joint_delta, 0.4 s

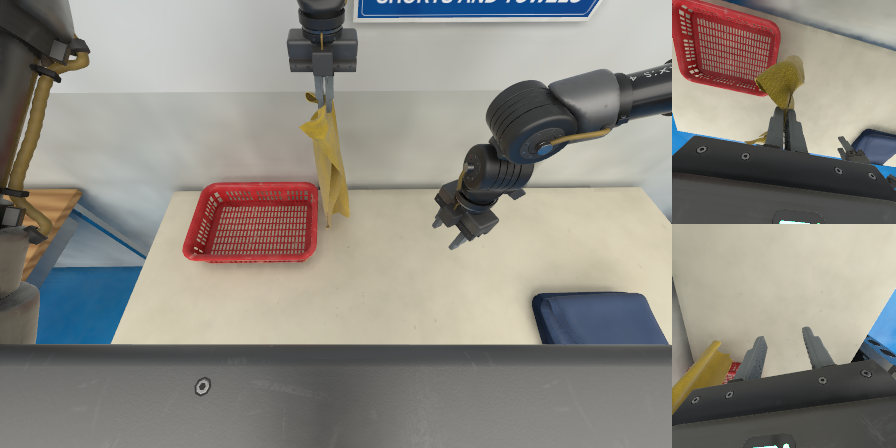R joints 107 36 -121 131 -65 -2 66, 405 -248 1102, 0 0 -100, -91 -42 0, 50. L joints 124 -8 -125 65 -68 47 -18, 588 22 1297, 0 0 -100, 1 -100 0, 4. Torso joints 918. Base. Head 0 58. Camera 119 0 1600, 53 0 -85, 0 -100 0

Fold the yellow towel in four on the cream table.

L474517515531513450524496 B500500500
